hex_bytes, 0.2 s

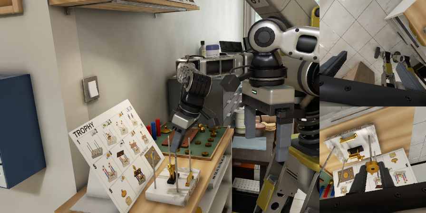R 28 344 827, -34 93 17, -44 0 -90, 27. L 196 230 542, 0 100 0, -18 0 98, 110. Base. Camera 535, -2 25 97, 100 6 0

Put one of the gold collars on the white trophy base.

8217EE8507EC815807CC3800800800800800800000800800800
